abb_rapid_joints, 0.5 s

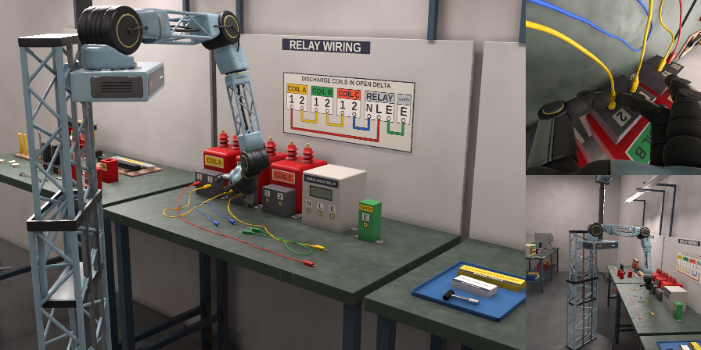R joints -57 87 -15 94 -58 -61 -11, 395 571 60, -24 70 -67, -54 48 69, 6, tips 0 -17 157, 30 95 176, 0 12 160, -30 95 176. Torso joints 926. Base. Camera 459 -1898 763, 1 97 -24, 100 -1 0
MoveAbsJ [-57.0,86.9,-15.0,94.2,-58.3,-60.9,-11.2], vmax, fine, tool0;
g_MoveTo 5.7;
Set_thumb [0.0,-17.0,156.8];
Set_index [30.3,94.6,176.4];
Set_middle [0.0,12.0,160.2];
Set_ring [-30.3,95.1,176.2];
Set_torso [925.7];
Set_base [0.0,0.0,0.0];

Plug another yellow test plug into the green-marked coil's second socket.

MoveAbsJ [-56.9,86.8,-15.1,93.7,-58.8,-60.7,-10.7], vmax, fine, tool0;
g_MoveTo 0.0;
Set_thumb [0.0,-9.4,152.7];
Set_index [30.3,93.9,176.3];
Set_middle [0.0,-1.4,152.3];
Set_ring [-30.3,95.0,176.2];
